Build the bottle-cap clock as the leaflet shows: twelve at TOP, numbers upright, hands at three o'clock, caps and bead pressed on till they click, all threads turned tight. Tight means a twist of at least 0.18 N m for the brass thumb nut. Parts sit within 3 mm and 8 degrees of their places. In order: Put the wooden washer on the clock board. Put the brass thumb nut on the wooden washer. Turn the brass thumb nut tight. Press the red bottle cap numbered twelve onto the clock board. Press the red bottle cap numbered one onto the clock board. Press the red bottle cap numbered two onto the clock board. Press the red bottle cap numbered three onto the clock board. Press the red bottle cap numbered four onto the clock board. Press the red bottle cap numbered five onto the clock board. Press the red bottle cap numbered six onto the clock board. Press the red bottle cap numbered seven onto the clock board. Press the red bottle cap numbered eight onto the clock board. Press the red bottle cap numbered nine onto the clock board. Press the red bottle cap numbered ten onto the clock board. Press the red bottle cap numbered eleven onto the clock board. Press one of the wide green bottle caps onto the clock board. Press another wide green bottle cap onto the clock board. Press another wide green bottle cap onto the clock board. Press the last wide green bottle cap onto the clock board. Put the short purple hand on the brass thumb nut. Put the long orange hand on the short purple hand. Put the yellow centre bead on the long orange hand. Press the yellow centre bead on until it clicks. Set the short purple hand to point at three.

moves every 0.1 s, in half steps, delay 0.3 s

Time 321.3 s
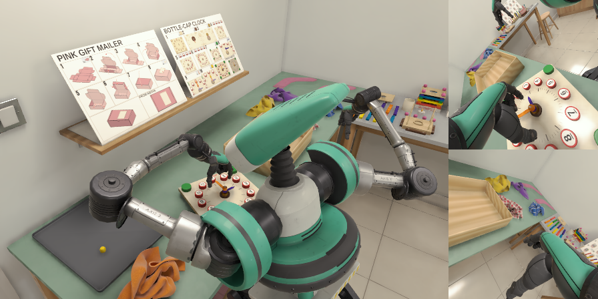C533 R624656522499600500512500599096t515488623i521606624m504606625r487607622l472604602e651657436 L490677466500600500421500439047t515496624i515410626m506456574r490460566l479461559e430623380

L393514436500492500500t500491500i500512500e495524401
L396514435500492500500t500502500i500501500e502524405
L396514435500492500500t500497499i500505499m500500499r500500499l500500499e508526413
L393516436498492499500t500498500i500504500m500499500r500500501l501500500e512526422
L392516436498492499500t500496500i500504500m500500501l500500501e515524432
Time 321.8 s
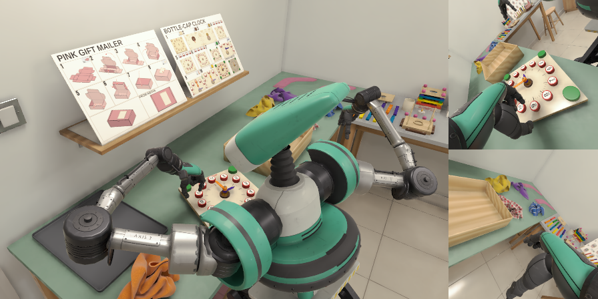C533 R624656522499600500512500599096t515488623i521606624m504606625r487607622l472604602e651657436 L463680448500600501426501432020t515478624i515429625m506457574r490460566l479461559e426631350

L392516436499492502500t500497500m500500501l500500501e517520440
L392514436499492502500t500497499i500503499m500500499r500500499l500500499e517516449
L392514436498492499500t500501500i499500500m500500499r499500500l500500499e515514461
L391514438500492500500t500499500i500501500e513512470
L393516438499492502500t500495499i500505499m500500499r500500499l500500499e510508478
